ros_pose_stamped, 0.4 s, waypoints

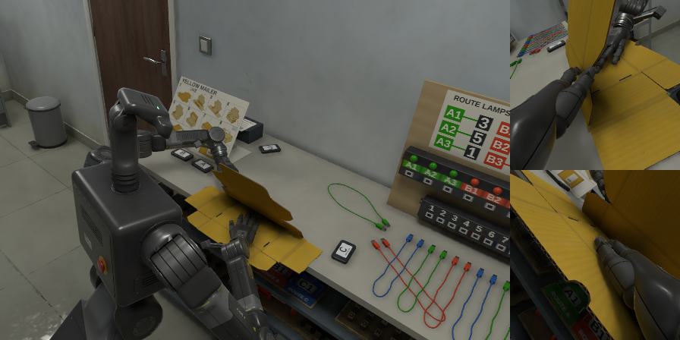R 409 33 797, 32 28 -90, 67 61 43, 29, tips 55 104 75, 27 143 97, 5 153 102, -18 144 98, -40 122 86. L 478 249 867, -31 -20 -93, -13 98 -16, 31, tips 56 -103 75, 27 -146 92, 4 -153 102, -18 -145 98, -39 -121 88. Base. Camera -271 -792 1805, 55 63 -54, 78 -62 7
right_pose: {position: {x: 0.4092, y: 0.0334, z: 0.7971}, orientation: {x: 0.395, y: 0.891, z: 0.201, w: 0.093}}
right_gripper: {position: 0.0293}
right_thumb: {thumb_x: 0.0550, thumb_y: 0.1038, thumb_z: 0.0745}
right_index: {index_x: 0.0274, index_y: 0.1431, index_z: 0.0969}
right_middle: {middle_x: 0.0047, middle_y: 0.1531, middle_z: 0.1020}
right_ring: {ring_x: -0.0175, ring_y: 0.1443, ring_z: 0.0977}
right_little: {little_x: -0.0397, little_y: 0.1223, little_z: 0.0859}
left_pose: {position: {x: 0.4776, y: 0.2492, z: 0.8674}, orientation: {x: 0.053, y: -0.981, z: 0.092, w: 0.164}}
left_gripper: {position: 0.0310}
left_thumb: {thumb_x: 0.0558, thumb_y: -0.1035, thumb_z: 0.0747}
left_index: {index_x: 0.0266, index_y: -0.1456, index_z: 0.0922}
left_middle: {middle_x: 0.0044, middle_y: -0.1533, middle_z: 0.1020}
left_ring: {ring_x: -0.0177, ring_y: -0.1452, ring_z: 0.0976}
left_little: {little_x: -0.0392, little_y: -0.1209, little_z: 0.0880}
base: {forward: 0.0000, left: 0.0000, turn_left: 0.000}

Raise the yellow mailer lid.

right_pose: {position: {x: 0.4074, y: 0.0322, z: 0.7890}, orientation: {x: 0.399, y: 0.895, z: 0.182, w: 0.083}}
right_gripper: {position: 0.0142}
right_thumb: {thumb_x: 0.0553, thumb_y: 0.1037, thumb_z: 0.0742}
right_index: {index_x: 0.0262, index_y: 0.1392, index_z: 0.1016}
right_middle: {middle_x: 0.0047, middle_y: 0.1459, middle_z: 0.1092}
right_ring: {ring_x: -0.0176, ring_y: 0.1424, ring_z: 0.0998}
right_little: {little_x: -0.0399, little_y: 0.1225, little_z: 0.0851}
left_pose: {position: {x: 0.4946, y: 0.2525, z: 0.8711}, orientation: {x: 0.075, y: -0.979, z: 0.113, w: 0.151}}
left_gripper: {position: 0.0306}
left_thumb: {thumb_x: 0.0561, thumb_y: -0.1036, thumb_z: 0.0749}
left_index: {index_x: 0.0323, index_y: -0.1460, index_z: 0.0900}
left_middle: {middle_x: 0.0044, middle_y: -0.1540, middle_z: 0.1015}
left_ring: {ring_x: -0.0176, ring_y: -0.1452, ring_z: 0.0976}
left_little: {little_x: -0.0397, little_y: -0.1230, little_z: 0.0851}
base: {forward: -0.0006, left: -0.0003, turn_left: 0.000}
